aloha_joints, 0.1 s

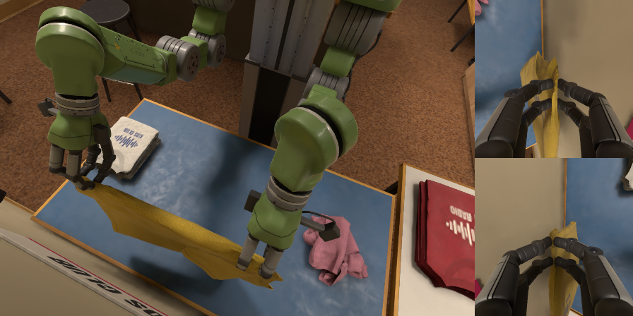R joints -2 22 77 34 131 132 -48, 674 -177 1173, 47 1 -88, -88 -1 -47, 0, tips 19 -8 144, 18 6 143, -18 8 144, -18 -8 144. L joints -1 26 62 53 120 146 -57, 669 189 1172, 47 1 -88, 88 2 47, 1, tips 18 10 145, 18 -7 144, -18 -8 144, -18 9 145. Torso joints 723. Base. Camera 754 165 1615, -50 -18 -85, -42 91 6
[-0.022, 0.448, 1.076, 0.920, 2.099, 2.550, -0.993, 0.01, 0.018, 0.010, 0.145, 0.018, -0.007, 0.144, -0.018, -0.008, 0.144, -0.018, 0.009, 0.145, -0.041, 0.385, 1.342, 0.595, 2.279, 2.311, -0.830, 0.00, 0.019, -0.008, 0.144, 0.018, 0.006, 0.143, -0.018, 0.008, 0.144, -0.018, -0.008, 0.144, 0.723, 0.000, 0.000, 0.000]

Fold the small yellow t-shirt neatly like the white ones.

[-0.020, 0.360, 1.128, 0.966, 2.087, 2.571, -1.018, 0.00, 0.018, -0.012, 0.132, 0.018, 0.023, 0.125, -0.018, 0.022, 0.126, -0.018, -0.024, 0.124, -0.041, 0.288, 1.395, 0.645, 2.271, 2.323, -0.838, 0.00, 0.018, 0.013, 0.132, 0.018, -0.022, 0.125, -0.018, -0.022, 0.126, -0.018, 0.022, 0.125, 0.723, 0.000, 0.000, 0.000]
